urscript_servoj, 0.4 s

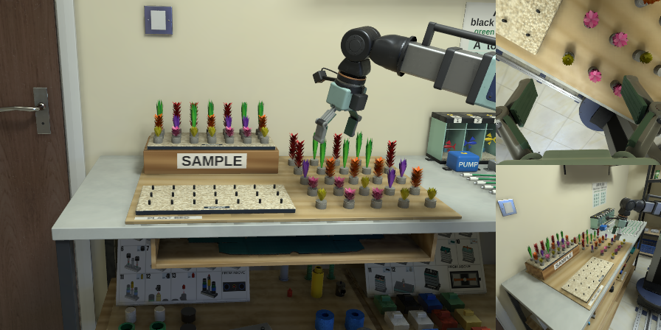R joints 39 102 46 58 -5 -88 17, 507 -396 181, 13 -21 -97, -83 -55 1, 96. Torso joints 658. Base. Camera 836 690 445, -11 -95 -29, -99 11 3
servoj([0.6823, 1.7735, 0.046, 0.058, -0.0844, -1.5398, 0.2927])
rq_move(0)
set_torso([0.658])
set_base([0.000, 0.000, 0.0000])

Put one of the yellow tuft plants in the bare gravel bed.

servoj([0.6672, 1.7723, 0.045, 0.056, -0.0931, -1.5247, 0.3611])
